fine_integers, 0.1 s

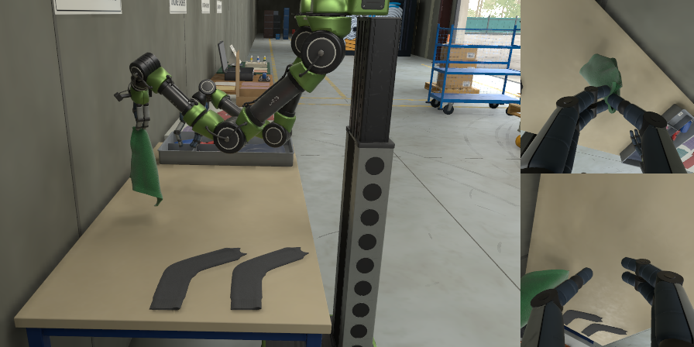R 562 -274 1041, 10 19 -98, -76 -62 -20, 40, tips 0 -29 145, 12 28 146, -12 28 147. L 677 3 1180, 7 -16 -98, 52 -83 18, 0, tips 0 9 144, 12 -4 147, -12 -3 146. Base. Camera 251 1595 1556, 0 -95 -32, -100 -1 2
56218,-27407,104140,-26544,12381,-190,4045,0,-2946,14528,1151,2807,14643,-1152,2810,14675,67738,309,117954,28491,8183,407,0,0,906,14394,1152,-414,14686,-1151,-343,14600,0,0,0

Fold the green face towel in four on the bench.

56144,-27273,104046,-26548,12381,-192,4084,0,-3037,14521,1151,2813,14703,-1152,2785,14696,68316,2750,117861,29500,5871,251,22,0,-1675,12881,1152,1894,13349,-1152,1650,13467,0,-7,-3
